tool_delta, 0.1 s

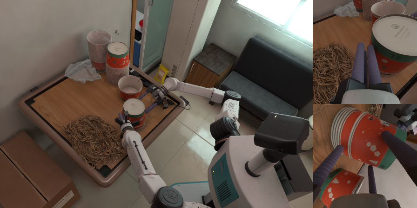R 75 1175 847, -72 41 -56, 37 -46 -81, 105. L -55 1133 746, -29 39 87, 92 -13 36, 11. Camera 1278, 11 79 60, 99 -14 0

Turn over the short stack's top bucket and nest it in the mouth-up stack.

R489507496500500500499 L511505495499500500501
